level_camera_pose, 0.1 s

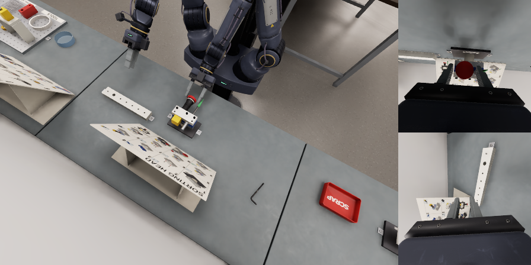R -228 586 531, -36 70 -62, 19 70 69, 24. L 34 715 479, -40 58 -71, 87 0 -50, 54. Base. Camera 1648, 8 92 39, 100 -9 0
R443646383464570438519570569024 L509679370460558429587500450054 B500500500

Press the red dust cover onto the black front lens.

L509675370460558429587500450054
